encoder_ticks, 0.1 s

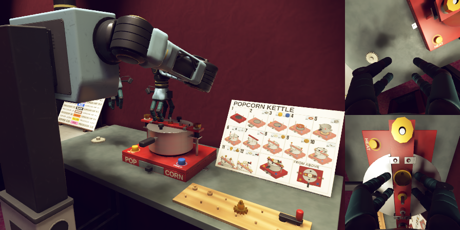R joints 66 17 -77 88 67 -94 67, 465 -21 1013, 0 0 -100, 100 0 0, 44, tips 19 -30 131, 19 31 131, -19 27 131, -19 -28 130. L joints 90 61 -100 120 -95 82 -60, 406 217 1052, 0 1 -100, -50 -86 -1, 41, tips 18 28 131, 19 -29 131, -19 -28 131, -19 28 131. Torso joints 838. Base. Camera -400 -687 1301, 79 56 -25, 57 -82 -1
2797,2245,1175,3048,2805,975,2811,44,19,-30,131,19,31,131,-19,27,131,-19,-28,130,3074,2737,908,3417,963,2977,1366,41,18,28,131,19,-29,131,-19,-28,131,-19,28,131,838,0,0,2048

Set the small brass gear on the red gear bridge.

2809,2250,1185,3061,2818,957,2810,44,19,-30,131,19,30,131,-19,30,131,-19,-29,131,3074,2737,908,3417,963,2977,1366,40,18,28,131,19,-29,131,-19,-27,131,-19,28,131,838,0,0,2048
